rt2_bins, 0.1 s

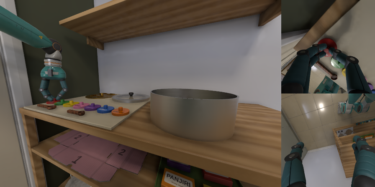R 247 -364 221, 0 1 -100, 0 100 1, 126, tips 0 -75 146, 12 74 147, -12 74 147. L 306 654 34, -4 4 -100, 84 -54 -6, 5, tips 0 10 146, 12 -12 146, -12 -12 147. Base. Head 34 9. Camera 169 52 121, 82 56 -15, 57 -83 0

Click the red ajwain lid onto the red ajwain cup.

0 128 128 128 128 128 128 0 128 128 128 128 128 128 128 128 128 128 128 128 128 128 128 255 128 124 126 128 132 126 128 132 126 128 128 128 128 128
